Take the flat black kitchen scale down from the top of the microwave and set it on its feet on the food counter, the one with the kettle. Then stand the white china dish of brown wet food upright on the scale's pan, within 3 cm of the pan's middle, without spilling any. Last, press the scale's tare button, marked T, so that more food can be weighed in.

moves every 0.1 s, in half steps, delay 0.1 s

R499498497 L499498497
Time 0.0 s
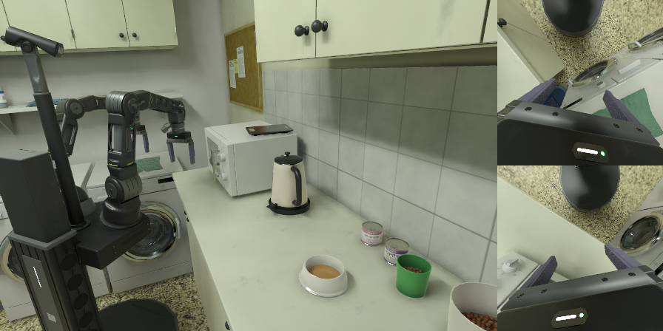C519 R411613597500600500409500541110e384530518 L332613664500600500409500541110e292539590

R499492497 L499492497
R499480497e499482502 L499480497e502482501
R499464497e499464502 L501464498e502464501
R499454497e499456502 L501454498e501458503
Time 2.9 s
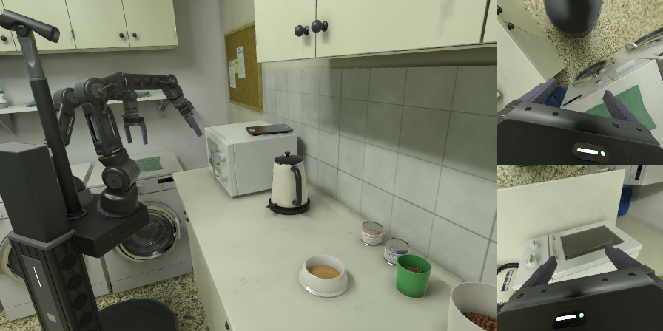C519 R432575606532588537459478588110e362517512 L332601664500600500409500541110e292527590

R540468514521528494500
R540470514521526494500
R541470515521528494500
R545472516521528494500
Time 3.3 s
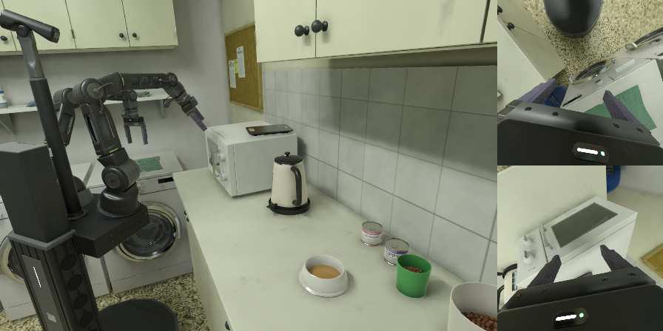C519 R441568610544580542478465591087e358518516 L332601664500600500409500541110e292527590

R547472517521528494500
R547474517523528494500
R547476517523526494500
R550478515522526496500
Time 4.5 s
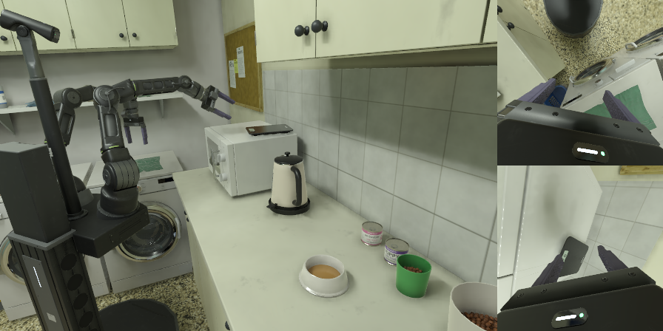C519 R477555622577553536524424560080e357528548 L332601664500600500409500541110e291527590

R567494514525526495500
R570498511525526495500
R574500510524526497500
R576500511524524497500
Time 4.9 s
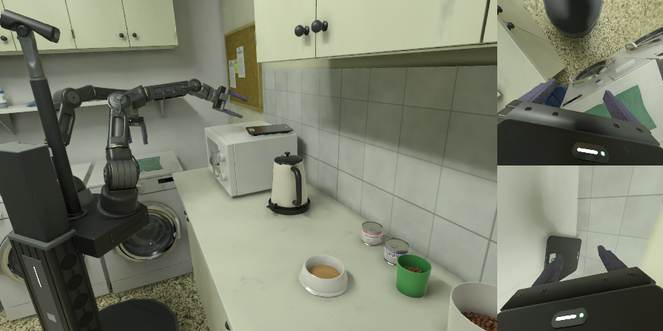C519 R493555626585545527532414540080e364536563 L332601664500600500409500541110e291527590

R579500510524524497500
R577500509524524497500
R573502508521524498500
R555502504515518498500
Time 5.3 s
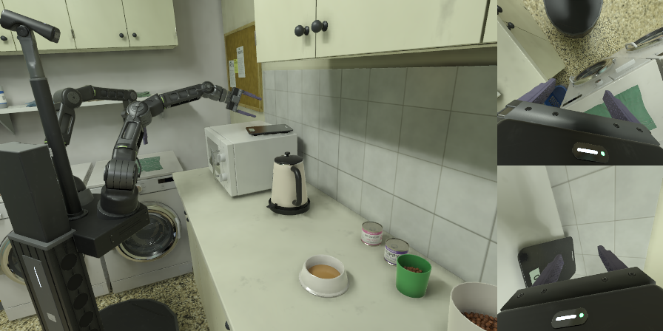C519 R511555629590539518537408516080e379548574 L332601664500600500409500541110e291527590

R535500502511510497500
R515496500
hold
R497498497500500500500
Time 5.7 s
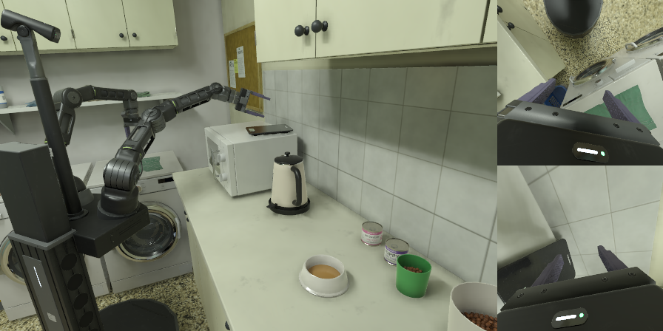C519 R520556630592537512537407505080e390554576 L332601664500600500409500541110e291527590

hold
hold
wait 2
R497496497
R497494497
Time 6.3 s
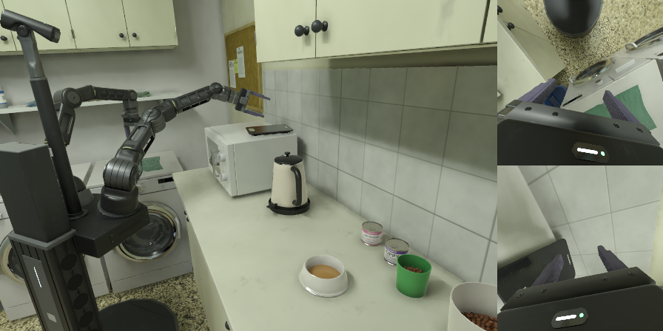C519 R520556630592538512537407505080e390554576 L332601664500600500409500541110e291527590

hold
hold
R499498496
hold
R499500504
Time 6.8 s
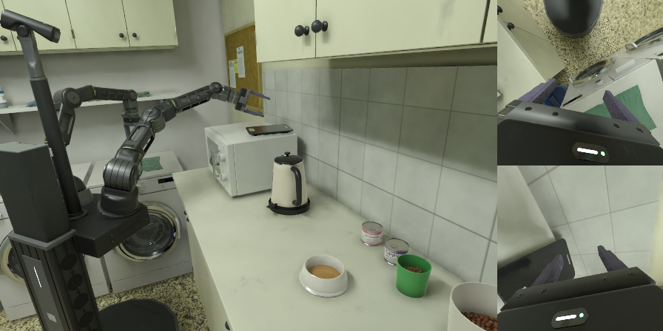C519 R520555630592538512537407505080e390554576 L332601664500600500409500541110e291527590

R498506514
R499514529
R502522549
R506530556
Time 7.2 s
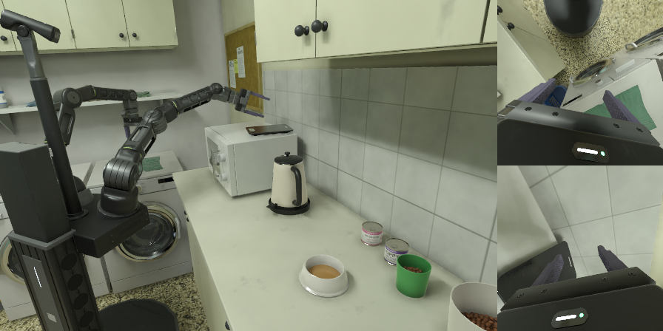C519 R520557634592538512537407505080e392557577 L332601664500600500409500541110e291527590

R509534547
R510536528
R511538512
R513534500
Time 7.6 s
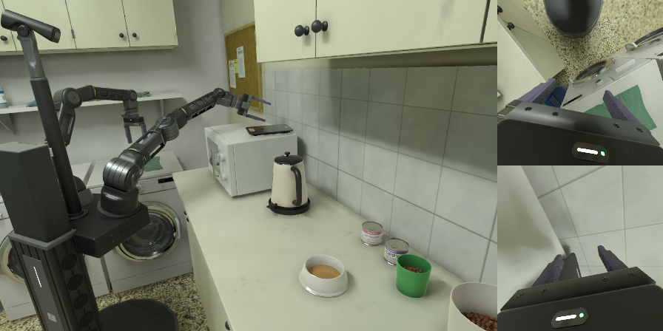C519 R522565644592538511537407505080e404565576 L332601664500600500409500541110e291527590

R514524490
R514514481
R512504474
R508500467
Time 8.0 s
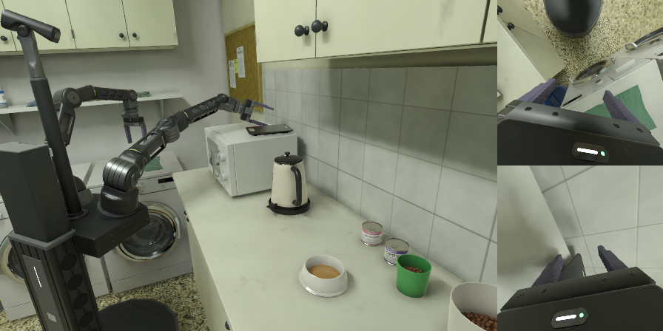C519 R525571643592537512537407505080e403567578 L332601664500600500409500541110e291527590

R503496457
R503496444500498500500
R503496442
R503498444
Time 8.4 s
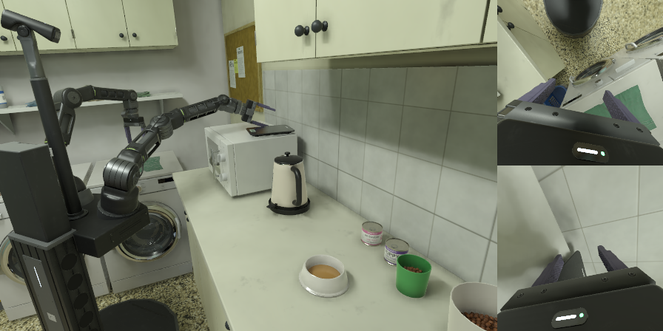C519 R527571635592537514537407504080e395562579 L332601664500600500409500541110e291527590

R503500444498500499500
R501498448
R501498456
R501498471
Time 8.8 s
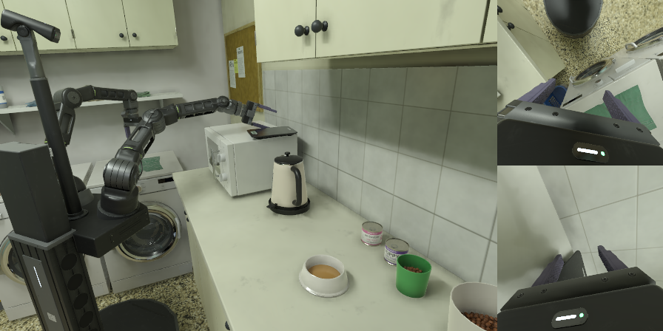C519 R527571624592537514537407505080e389555577 L332601664500600500409500541110e291527590

R501500484
hold
hold
hold
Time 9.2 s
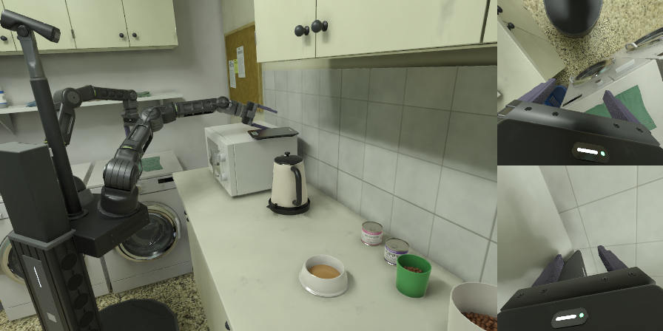C519 R527571620592537514537407505080e388553576 L332601664500600500409500541110e291527590

R498484499499498502483
R497470501499496504500
R497456497499490504500
R498452487498486506500
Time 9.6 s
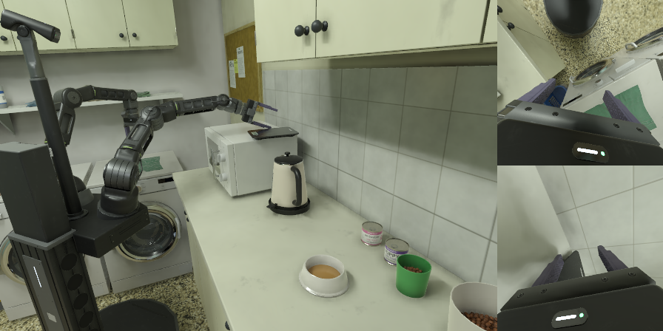C519 R527568621591539515538408506080e389551574 L332601664500600500409500541110e291527590

R500466460498478508500 L499498497
R503486436498470508500
R502498425498466506500
R500500427499464504500
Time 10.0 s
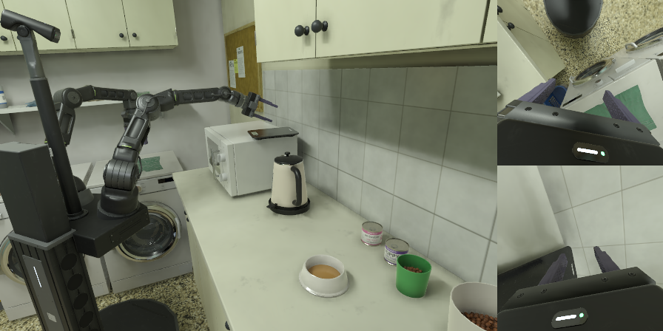C519 R528562613585543528541410514063e392536559 L332601664500600500409500541110e291527590

R498498430501464503500
R496496432504464501500
R493496433505464497500
R491492434508466496500
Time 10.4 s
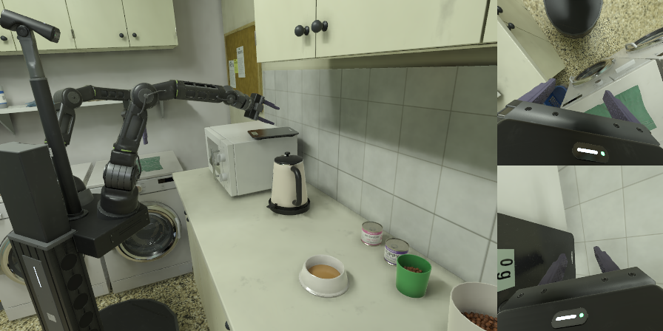C519 R528562598574545551537410524063e402524525 L332601664500600500409500541110e292527590

R488488438510468495500
R484488443511468491500
R485490447512466489500
R487490448514466490500
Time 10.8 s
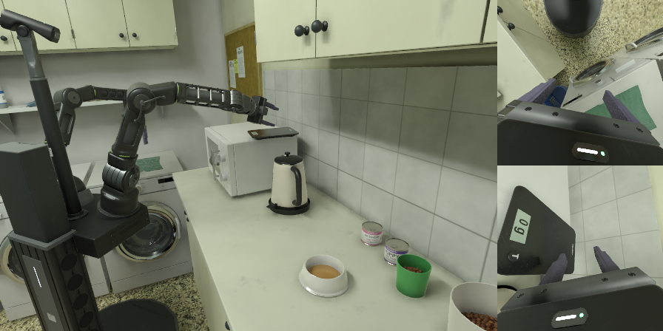C519 R526561584561537570526407526063e406524507 L332601664500600500409500541110e292527590

R487492448514468490500
R485494447514470490500
R484506451514472490500
R484520455516474490500
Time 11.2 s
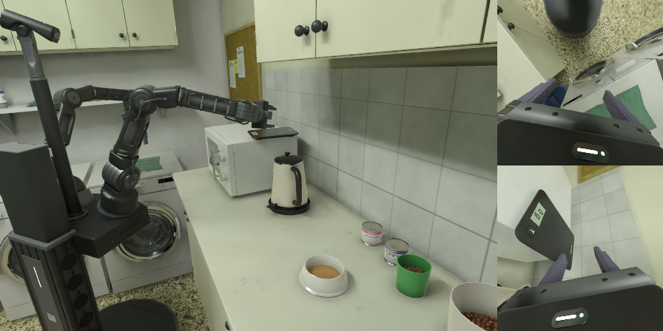C519 R523559572544524586513403521063e410526509 L332601664500600500409500541110e292527590

R490540470516482490500
R494556486513490493500e538528505
R495562496512496495500e530522492
R497558497511500497500e527520494
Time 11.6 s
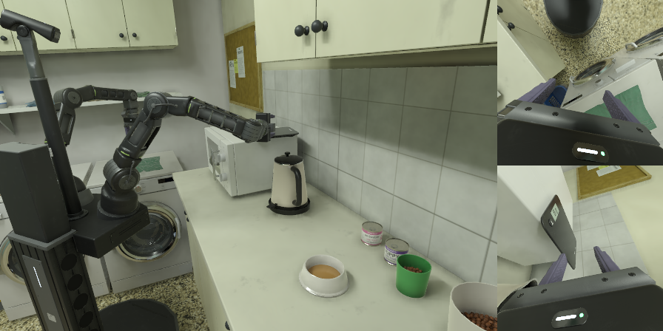C519 R522568566533512594504401512063e420533514 L332601664500600500409500541110e292527590

R496548501507500498500e521518494
R496534501504500499500e514514494
R496516499503500499500e508508496
hold
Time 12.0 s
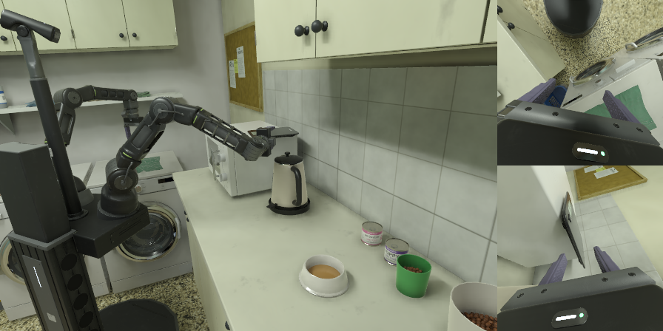C519 R522579566533505594502400505063e424536512 L332601664500600500409500541110e292527590

hold
hold
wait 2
R496496501
hold
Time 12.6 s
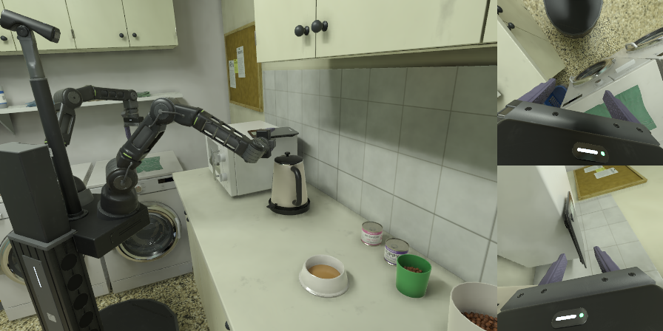C519 R521579566533505594501400505063e424537512 L332601664500600500409500541110e292527590

hold
hold
R501498511500500500492
R504498522
R507498531e506504500
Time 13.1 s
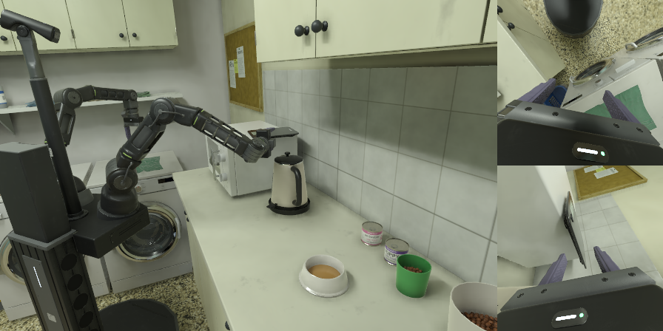C519 R522579567533505594502400505063e424537512 L332601664500600500409500541110e292527590

R510498536e508506496
R512498537e509508499
R510498536
R507498531
